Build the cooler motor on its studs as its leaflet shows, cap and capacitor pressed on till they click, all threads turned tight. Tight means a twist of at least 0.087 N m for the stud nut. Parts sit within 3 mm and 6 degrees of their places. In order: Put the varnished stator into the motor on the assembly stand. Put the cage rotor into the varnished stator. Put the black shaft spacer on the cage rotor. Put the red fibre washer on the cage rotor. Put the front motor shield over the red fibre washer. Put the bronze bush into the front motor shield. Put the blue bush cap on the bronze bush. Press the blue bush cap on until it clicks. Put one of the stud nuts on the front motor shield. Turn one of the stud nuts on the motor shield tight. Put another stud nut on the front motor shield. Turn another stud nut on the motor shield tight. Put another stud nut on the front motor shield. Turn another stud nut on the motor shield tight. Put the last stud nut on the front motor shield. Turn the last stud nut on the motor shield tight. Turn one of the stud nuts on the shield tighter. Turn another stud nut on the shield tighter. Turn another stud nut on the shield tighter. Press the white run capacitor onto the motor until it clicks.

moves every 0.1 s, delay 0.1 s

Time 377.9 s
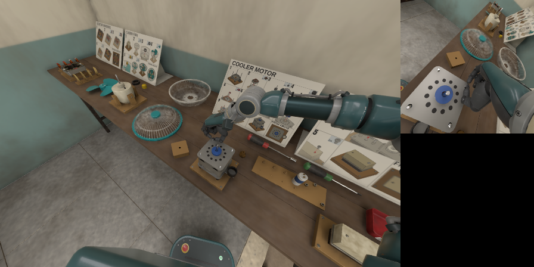C550 R515607334502599487416508553006t517532606i518562607m507544569r490540561l478539555e600540282

R500500499499452507500r500500502
R499500499499447507500m500500501r500500502l500500502
R498500499500445507500
R497500498500444507500l501500501e456506528
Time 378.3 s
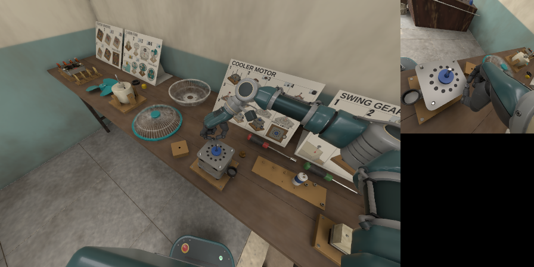C550 R515607334501599487401500487006t517532606i518562607m506544574r490541565l478539558e593559288

R498500498500444507500e452496528
R499500499500444507500
R499500499500444506500e450487522
R499501499500444506500e450475520
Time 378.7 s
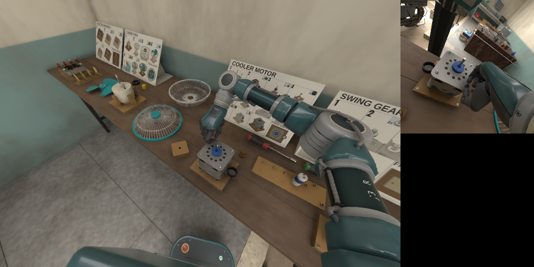C550 R515608333500599487442489419006t517532606i518562607m506543574r490541566l479539559e575560298

R499500500500444506500e454466515
R499500500500444506500e457460509
R501499500501456504500e469467505
R501498500501478501500
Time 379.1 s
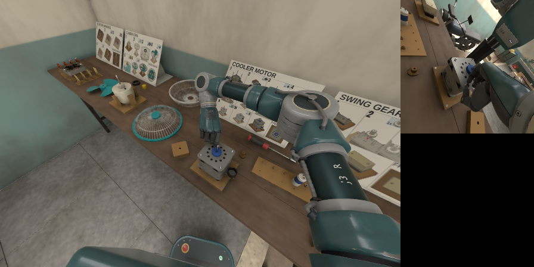C550 R515608333499599486521486403006t517532606i518562607m506543574r490541566l479539559e557548304

hold
hold
hold
hold
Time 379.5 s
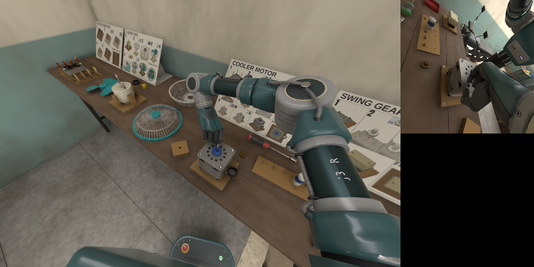C550 R515607333501599486539487409006t517532606i518562607m506543574r490541566l479539559e554543304

Rt500503500i500498500
R500500499500501499500t500505500i500496500
R500500499500504499500
R499500499500511498500i500495500
R499500499501528496500i500501500e509501499
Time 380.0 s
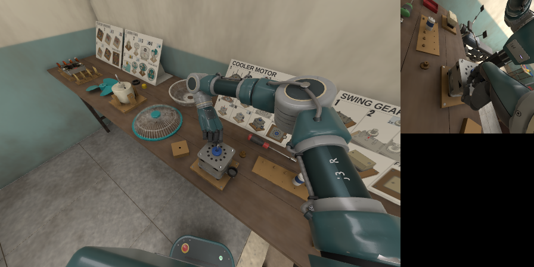C550 R516607333502599486538487408002t517535606i518560608m506543574r490541566l479539559e554543304

R499500499501545494500t500501500
R499499499501554493500t500499499i500497499e532501494
R499499499501555493500t501504496i502491496m500500498r500500498l500500498
R500499499501555493500t502510494i503486493m500500497r500500497e549505484
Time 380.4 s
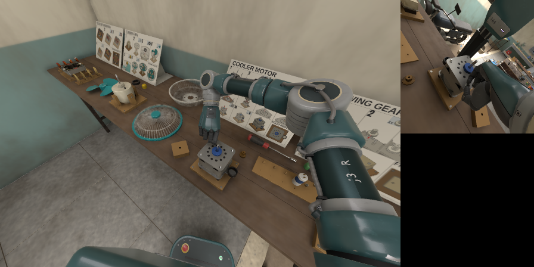C550 R516608333502599487490487401000t517537606i518561608m506544574r490541566l479539559e563544303

R500499500501556493500t502511494i503487493m500500497l501500497
R501499500501556493500t502512494i501487493m500500497r500500497
R500499499501555493500m500500497r500500497l501501498
R500499500501555493500m500500497l500500498
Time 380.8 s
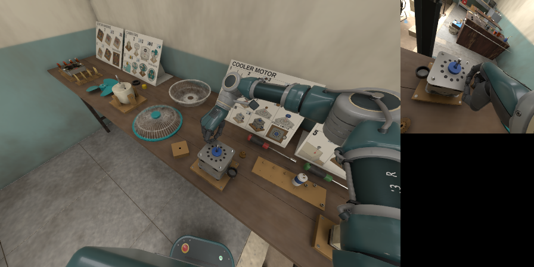C550 R515608333502599487420494440000t517537605i521557607m506544571r490541563l479539557e583544294

R500500500501555493500t502513492m500500497r500500497l500500498
R500500499501550493500e515462479
R499500499501545494500t502513492m500500497r500501497l500501498
R499501499501538494500
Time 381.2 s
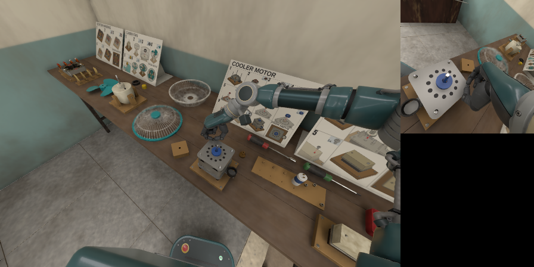C550 R515608334502599486403505524000t517536606i518557608m506544567r490540559l479539554e594533285

R499501499501528496500e479454495
R499501499501520497500m500501498r500501498l500501499
R499501498500517497500
R499501498500516497500
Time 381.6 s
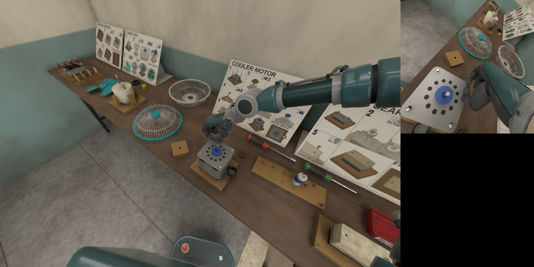C550 R515607334501599487423509563000t518536606i519556607m506544564r490541557l479541552e587513282

R500501498500516497500
R500501498500516496500e468475498
R500501498500517496500e480487499
R500502498500518497500e486493500
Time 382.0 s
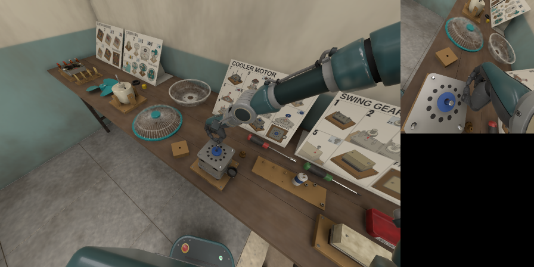C550 R516607334501599487441511580000t518536606i519556607m506545563r490542556l478541552e573499281

R499502498500519497500e490497502
R499502498500520496500e499503504
R499502498501520497500e506509506
R499501498501522496500e508513508
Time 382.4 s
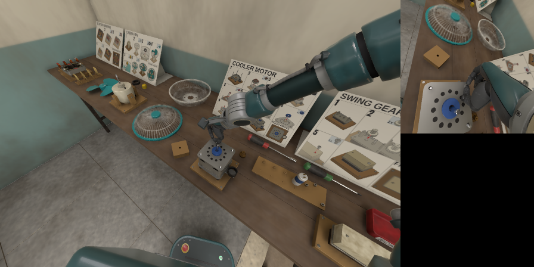C550 R516607334501599487465513593000t518536606i519556607m506545563r490542556l478541552e569497281

R499502498500534494500e506522515
R498502498500547493500e501532523
R498501498501554492500e495541529
R497501498501552492500e490545530
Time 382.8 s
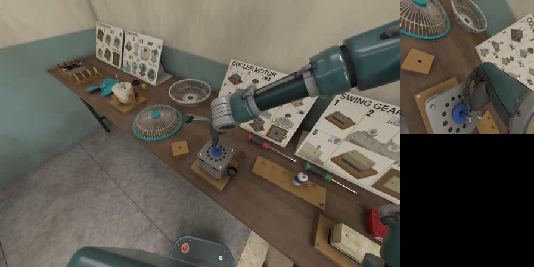C550 R516607334501599487514513598000t518536606i519556607m506545563r490542556l478541552e571505286

R497501499500533495500e492532520
hold
R498501499500502499500
hold
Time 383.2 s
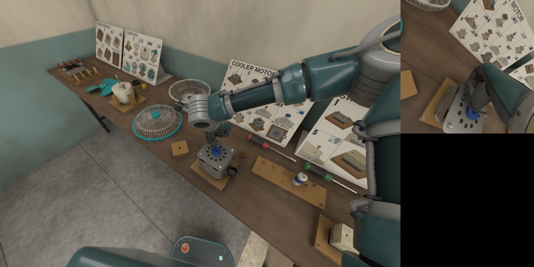C550 R516607333501599488560509580000t517536606i519556608m506545563r490542556l478541552e568517294

hold
R498501499499496500500t502511494i502491495r499501500l500501499e507507501
R498501499499489501500t501504498i501497498r500501500l500501500e518512499
R498501500499472504500t500499500i500501500r500499500l500500501
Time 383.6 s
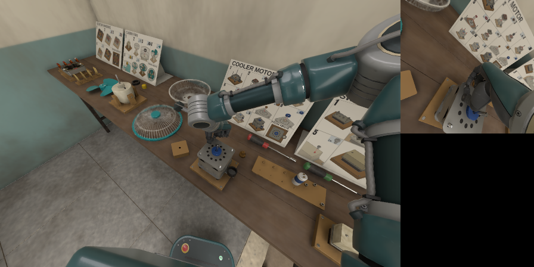C550 R516607333502599488559509581000t518536606i519556608m506545563r490542556l478541551e569518294

R498501500498454507500t500498500r500499500l500499501
R499500500499445508500t500497500i499502500
R500499499500445508500t500497501i499502500
R500499500500451507500t500496501i499503500e534512480
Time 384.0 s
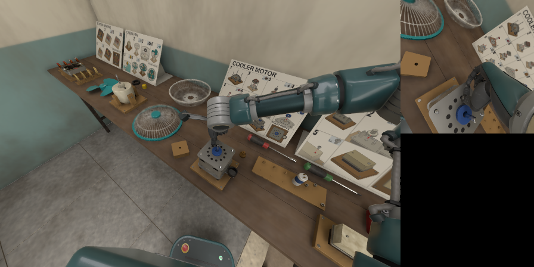C550 R516608333502599486505514599002t518534606i519558608m506545563r490542556l478541552e585523288

R499499500500458506500t500499500i500503500m500499504r500500502l501499502
R498498501500461506500i500503500m500500506r500499506l501498503
R499499501500463506500m500500506l501499502
R499499501500465506500m500500506r500499503l501498503e517538496
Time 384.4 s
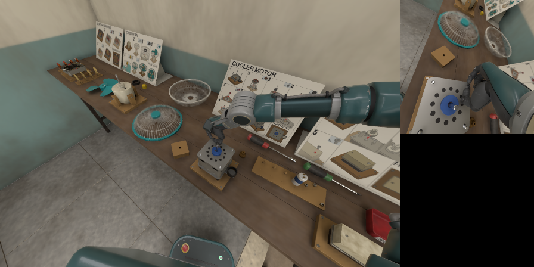C550 R515608333502599487443512581006t517532606i518562608m506544566r490541559l478540554e596528282

R499499500500465506500m500499505r500500502l501499503e514552499
R499499500500461506500r500500502e505562504
R499499500500456506500m500500502r500500502l500500502e493558509
R499500499500452506500r500500502
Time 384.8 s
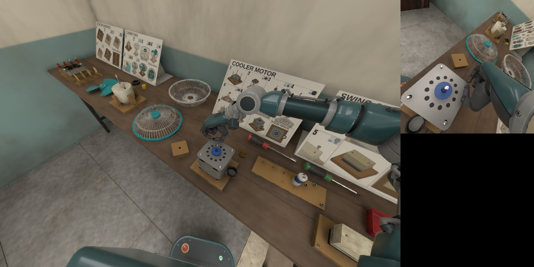C550 R515607334502599487409507540006t517532606i518563608m506543573r490540563l479538557e600547282

R499501499500448507500r500500502l500500501
R498500498499445507500m500500501l500501501
R498500498499444507500r500500501e456506529
R498500499500444507500l500501501e453496528
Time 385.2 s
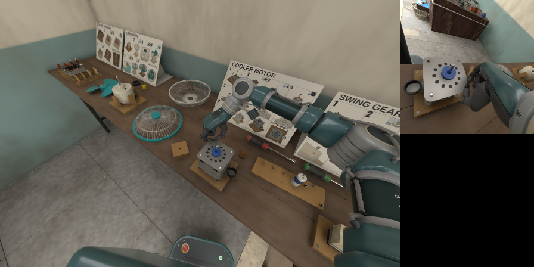C550 R515609333501599487406497467006t517532606i518563608m506543574r490540565l479538559e589562290

R499499500500444507500
R499499499500444507500e450488522
R499501499500444506500e451471519
R499500500500444506500
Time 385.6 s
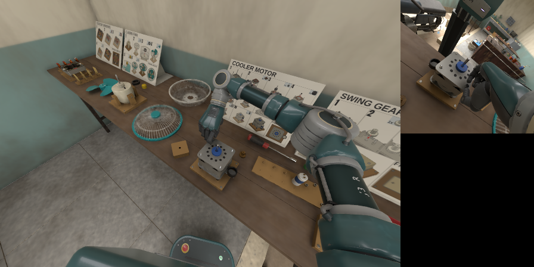C550 R515608333500599487460488409006t517532606i518563608m506543574r490540566l478539559e570559300

R500499500500444506500
R501500500501456504500e469465505
R501499500501478501500
hold
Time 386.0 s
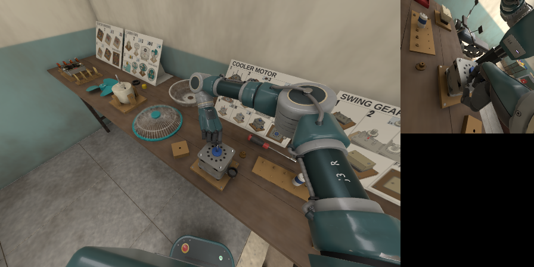C550 R515608333500599486535487407006t517532606i518563608m506543574r490540566l478539559e555545304

hold
hold
hold
Rt500502501i500497500
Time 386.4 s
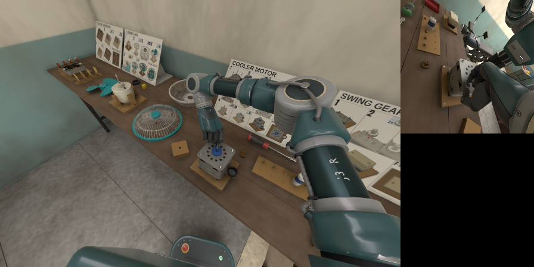C550 R516607333501599486539487409006t517532606i518563608m506543574r490540566l478539559e554543304

R500499499500502499500t500504500i500495500
R500499499500505499500t500504500i500495500
R499500499501511499500t500503500i500497500
R499500499501528496500i500500499e510500498
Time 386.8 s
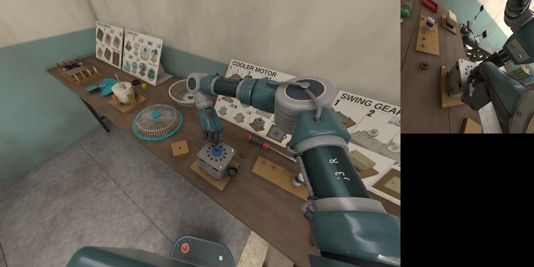C550 R516607333502599486536487408001t517535606i518559608m506543574r490540566l478539559e554544304

R499500499501545494500t500501500
R499499500501553493500t500499499i500497499e532501493
R499499499500555493500t501504496i502491496m500500498r500500498l500500498
R500499499500555493500t502509494i503487494m500500497r500500497e547503484
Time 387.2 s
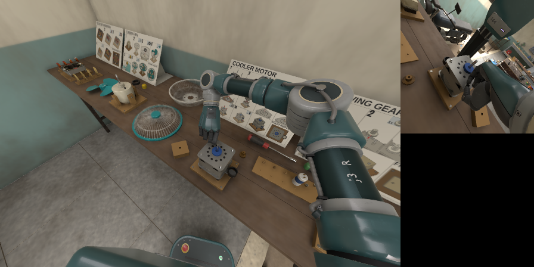C550 R515608333502599488480488403000t517536606i518560608m506543574r490540566l478539559e563544303

R500499499501556493500t502511494i503487493m500500497l501500497
R500499500501556493500t502512494i501487493m500500497r500500497e550499476
R500499500501556493500t502513493m500500497r500500497l501501498
R500500500501555493500m500500497l501501498
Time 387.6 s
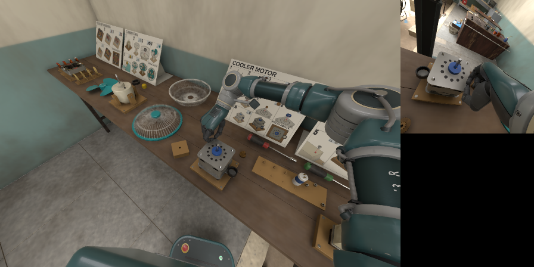C550 R515607333502599487415495448000t517536606i519557608m506543571r490540563l479539557e583543295

R500500499501554492500m500500497r500500497l500500498e528473475
R500500498501550493500m500500497l500500498e515461479
R500501498501546494500
R499501498501538495500m500500497r500501498l500501498e487449490
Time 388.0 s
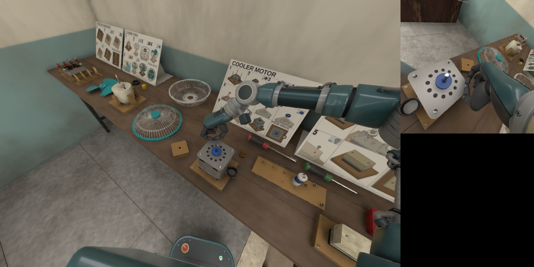C550 R515607334502599487403505524000t517536606i522556608m506543567r490540559l479540554e594532285

R499501498501527496500
R499501498501519496500
R499502497500516496500t503514492m500501498r499501498l500501499
R499502497500516497500
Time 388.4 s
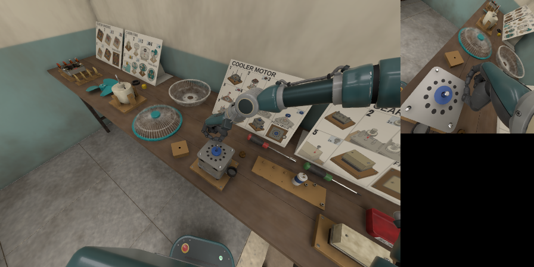C550 R515607334501599487423509563000t517536606i522556608m506543564r490541558l479541552e587513282

R499502498500516497500
R499502497500516496500m500501500r500502499e465474499
R499502497500517496500e477485500
R499502497500518496500e484491501
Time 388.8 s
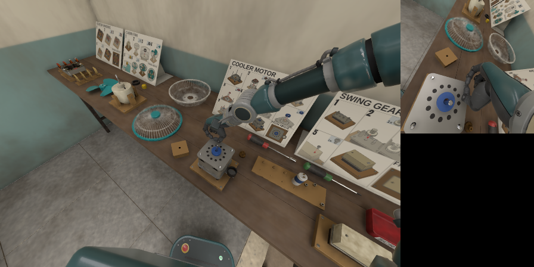C550 R516607334501599487441511580000t517536606i522556607m506545563r490542556l478542551e573500281

R499502497500519496500e489496502
R498502497501519496500e497503503
R498502497501518496500e504509505
R498502498501521496500e506513508
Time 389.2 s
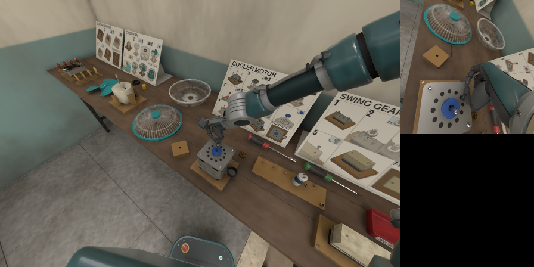C550 R516607334501599487466513593000t517536606i522556607m506545563r490543556l478542551e569498281

R498503498500533494500e506521515
R497502498501546493500e500532524
R497502498501554492500t504514491e493541530
R497502499501552492500e489545530
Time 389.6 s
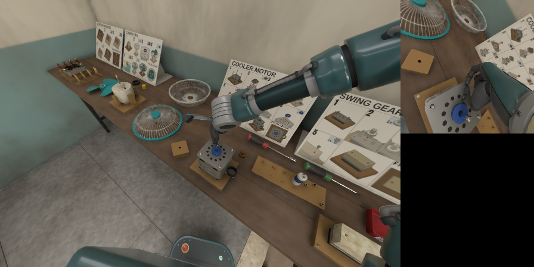C550 R516607334501599487514513598000t517536606i522556607m506545563r490543556l478542551e571506287

R496502499500532494500e491532520
R497502499500512497500
hold
hold
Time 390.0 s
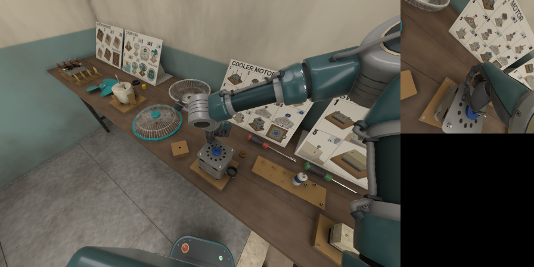C550 R516607333501599488560509579000t517536606i522556607m506545563r490543556l478542551e568517294

R497502500499495500500t504511494i499490495e505506501
R497502500499488501500t501504498i499497498e515513500
R498502500499471503500t500499500i501500500
R498502500499454506500t500499500i501501500
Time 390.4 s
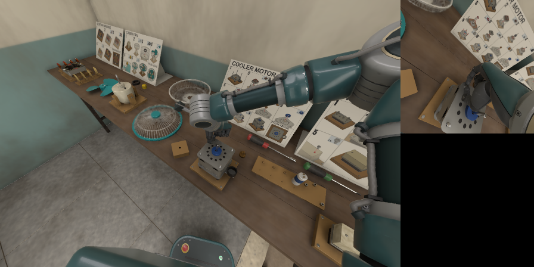C550 R516607334501599487555510583000t517536606i520556608m506545563r490543556l478542551e571520294

R499501499499445507500t501498500i501502500
R500500499500444507500t500497501i500503500e545513476
R499499499501450507500t500496501i501503500
R499499500501457506500t500498500i500504500m500499503r500498502l500499502
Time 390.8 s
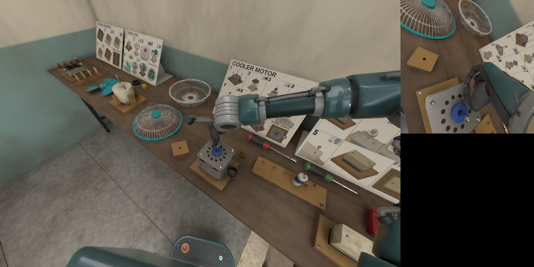C550 R516608333502599486486514598003t517533606i521558608m506545563r490543556l478542551e589524286

R498499501500460506500i498503500m500499506r500499504l500498503
R498499501500462506500r500498507l501498506
R499499500501464506500m500500506l500500504e514535497
R499499499500465505500i498500500m500500505r500500504l500500503e512550500
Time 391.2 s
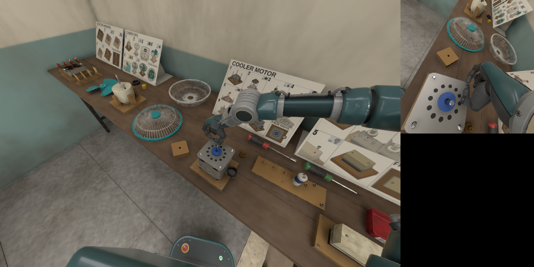C550 R515607334502599487432511573007t517531606i520562608m506544568r490542560l478540555e597531281

R499499500500461505500m500499505r500500502l500500502e504562505
R499500500500456506500r500500502e494556509
R499501499500452507500
R498500499500448507500r500500502l501500501
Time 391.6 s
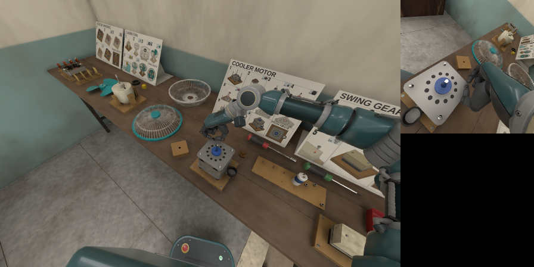C550 R515607334502599487403505524006t517531606i518562608m506543574r490541564l478540558e599553283

R498499499500445507500r500499501
R498500499499444507500r500499501l500499501e455509528
R498500499499444507500e451497528
R498500499500444507500
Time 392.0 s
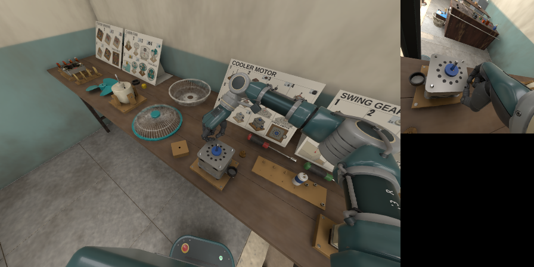C550 R515607333501599487414494449006t517531606i518562608m506543574r490540566l479540559e585561293

R498501499500444506500e449488522
R499501499500444506500l501500500e450476520
R499499500501444506500
R500499499501444506500
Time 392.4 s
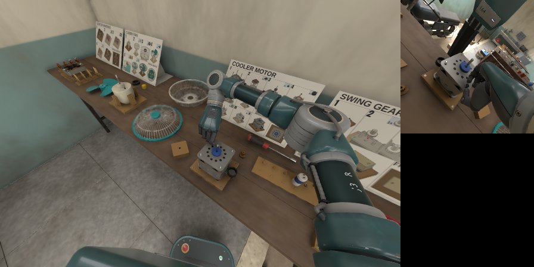C550 R515608333500599486480487403006t517531606i518562608m506543574r490540566l478539560e565556302

R500500499500456504500e467461505
R501499500500478501500
hold
R501500500501499499500
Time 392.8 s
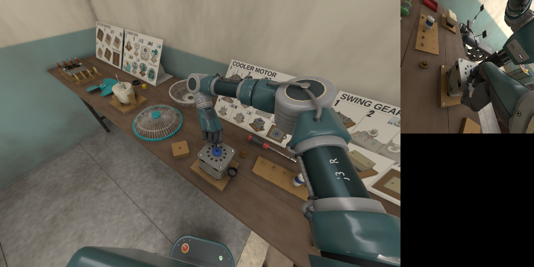C550 R516608333500599486539487409006t517531606i518562608m506543574r490540566l479539560e554543305

hold
hold
Rt500505500i500495500
R499500499500502500500
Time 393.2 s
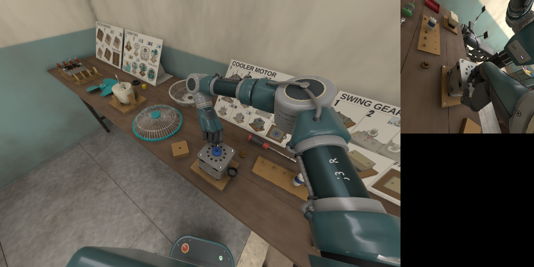C550 R516608333501599487539487409006t517531606i518562608m506543574r490540566l479539560e554543304

R499500499500505499500i500495500
R499500499500511498500i500500499
R499500500501528496500i500501499e509502499
R499500499501545494500t500501500
